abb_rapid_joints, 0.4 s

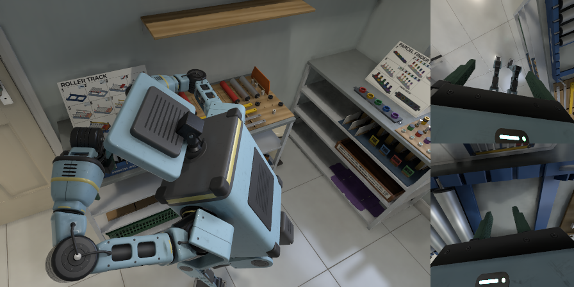R joints 117 63 -79 111 -91 96 94, 484 -327 846, 0 0 -100, -71 -70 0, 43. L joints 155 34 -85 108 -58 102 -101, 414 130 1065, 0 0 -100, 0 -100 0, 110. Torso joints 307. Base. Camera 10 588 1880, 7 -66 -75, -98 -19 7
T_ROB_R: MoveAbsJ [116.6,63.1,-79.0,111.5,-91.0,95.6,93.6], vmax, fine, tool0;
T_ROB_R: g_MoveTo 43.1;
T_ROB_L: MoveAbsJ [154.6,34.3,-85.2,108.2,-58.0,102.1,-101.4], vmax, fine, tool0;
T_ROB_L: g_MoveTo 110.0;
Set_torso [307.1];
Set_base [0.0,0.0,0.0];

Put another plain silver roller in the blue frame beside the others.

T_ROB_R: MoveAbsJ [116.6,63.1,-79.0,111.4,-91.0,95.6,93.6], vmax, fine, tool0;
T_ROB_L: MoveAbsJ [154.6,34.5,-85.2,108.3,-58.0,102.1,-101.4], vmax, fine, tool0;
Set_base [-31.8,-35.7,-3.6];
